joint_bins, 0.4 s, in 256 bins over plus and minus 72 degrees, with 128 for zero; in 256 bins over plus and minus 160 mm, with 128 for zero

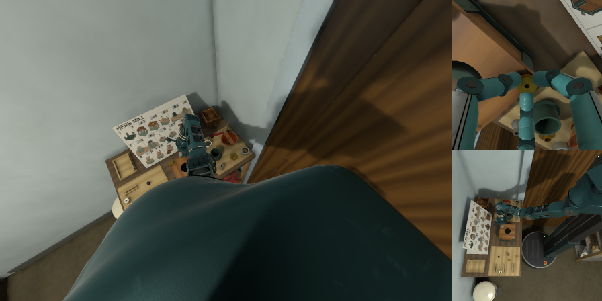R joints 17 33 53 34 -105 60, 525 -71 908, 4 -1 -100, 27 -96 2, 18, tips 0 -17 151, 15 9 152, -15 9 151. Torso joints 828. Base. Camera 85 -34 1702, 38 -25 -89, -55 -84 0

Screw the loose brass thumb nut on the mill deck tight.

128 128 128 129 129 129 5 128 124 132 134 131 135 122 132 136 128 128 128 128
